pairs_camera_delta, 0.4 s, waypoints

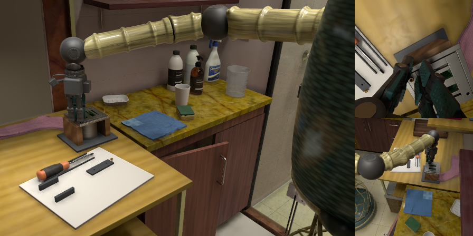R -352 -9 1164, -8 90 43, 1 -43 90, 15. Base. Camera 635, 6 -90 -43

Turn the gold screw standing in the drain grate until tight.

position x=+0 y=+0 z=+0 rotation rx=+0.0 ry=+0.1 rz=+0.0 grip=-14 | base forward=+0 left=+0 turn_left=+0.1
